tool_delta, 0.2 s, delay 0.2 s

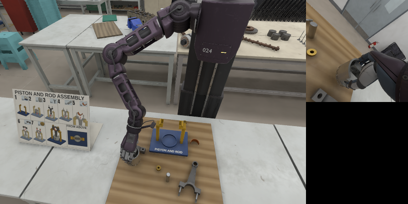R -99 687 396, -10 100 3, -26 0 -97, 59, tips 13 6 105, 18 77 106, 3 77 105, -10 74 102, -24 75 92. Base. Camera 789, 0 68 74, 100 0 0

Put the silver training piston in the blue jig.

R470419470497535471486t499533493i500484500m500484498r501495500l500501499 B500500500
